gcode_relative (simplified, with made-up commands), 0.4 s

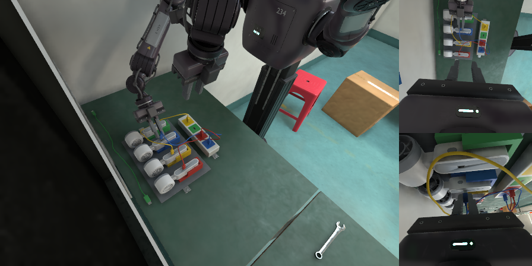R 631 -17 86, 0 67 -74, -100 0 0, 11. L 596 137 401, 0 -22 -98, -100 0 0, 29. Base. Camera 840 442 734, -42 -45 -79, -79 61 7

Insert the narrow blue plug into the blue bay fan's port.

T1 G91 G1 X-0.8 Y0.4 Z-15.1 A0.0 B0.0 C0.0 S0.0
T2 G91 G1 X-0.9 Y-0.2 Z0.5
